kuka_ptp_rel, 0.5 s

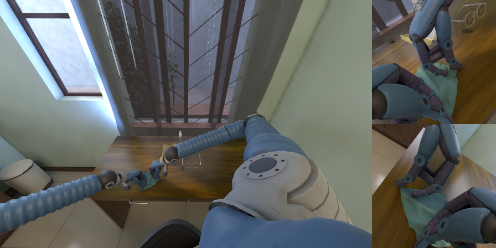R joints 44 67 -78 124 41 -42 43, 498 -246 18, -11 11 -99, 87 49 -4, 5, tips 16 27 144, 15 60 142, 6 34 82, -9 32 70. L joints 77 22 -113 103 70 -26 34, 514 -147 18, -32 -15 -93, -48 88 3, 7, tips 16 -26 144, 15 -61 143, 6 -34 81, -9 -32 70. Torso joints 454. Camera 60 -65 768, 58 -57 -59, -70 -72 0

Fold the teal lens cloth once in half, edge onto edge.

R: PTP_REL {A1 -0.10, A2 0.03, A3 0.01, A4 0.08, A5 -0.13, A6 0.01, A7 0.08}
R: GRIP(8.9)
R: SET_thumb({thumb_x 0.1, thumb_y -0.3, thumb_z 2.0})
R: SET_middle({middle_x 0.1, middle_y -0.5, middle_z -1.4})
L: PTP_REL {A1 -0.11, A2 -0.11, A3 0.03, A4 -0.13, A5 -0.09, A6 -0.01, A7 0.05}
L: GRIP(6.6)
